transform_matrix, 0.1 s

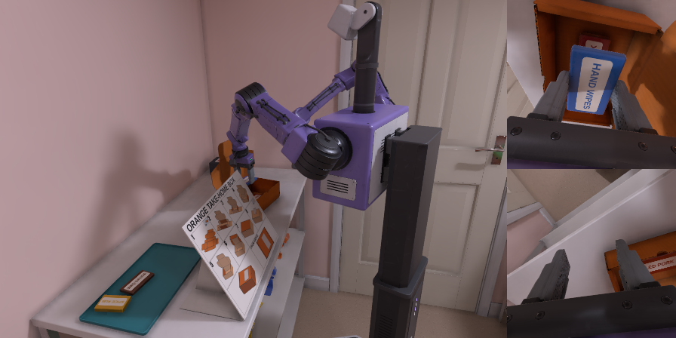R 413 -228 180, 0 0 -100, 0 100 0, 60. L 561 -26 142, 3 -20 -98, 99 15 0, 55. Base. Camera -318 972 671, 60 -72 -34, -78 -63 -4
right matrix: -1.000 -0.002 -0.001 0.413 -0.002 1.000 0.001 -0.228 0.001 0.001 -1.000 0.180; gripper: 0.060
left matrix: -0.146 0.989 0.030 0.561 0.969 0.149 -0.196 -0.026 -0.198 0.000 -0.980 0.142; gripper: 0.055
base: 0.000 0.000 0.000

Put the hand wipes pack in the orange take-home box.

right matrix: -1.000 -0.003 -0.002 0.413 -0.003 1.000 0.002 -0.228 0.002 0.002 -1.000 0.180
left matrix: -0.150 0.988 0.040 0.567 0.967 0.155 -0.201 -0.067 -0.205 0.008 -0.979 0.103; gripper: 0.045
